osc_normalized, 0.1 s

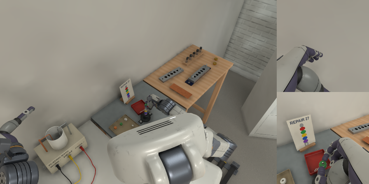R 413 -558 126, 53 19 -82, 44 -89 8, 6, tips 18 32 106, 18 61 108, 6 45 64, -10 41 58, -22 41 52. L 555 24 621, 51 -86 -3, -85 -50 -16, 96, tips 15 12 123, 21 -106 124, 4 -106 125, -13 -107 122, -28 -104 102. Base. Camera 22 145 1098, 37 -58 -73, -85 -53 0

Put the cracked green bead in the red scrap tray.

[0.059, -0.061, 0.005, -0.019, 0.029, 0.020, 1.00, 0.000, 0.000, 0.000, 0.000, 0.000, 0.000, 0.000, 0.000, 0.000, 0.000, 0.000, 0.000, 0.000, 0.000, 0.000, 0.000, 0.000, 0.000, 0.000, 0.000, 0.000, -1.00, 0.000, 0.000, 0.000, 0.000, 0.000, 0.000, 0.000, 0.000, 0.000, 0.000, 0.000, 0.000, 0.000, 0.000, 0.000, 0.000, 0.000, 0.000]
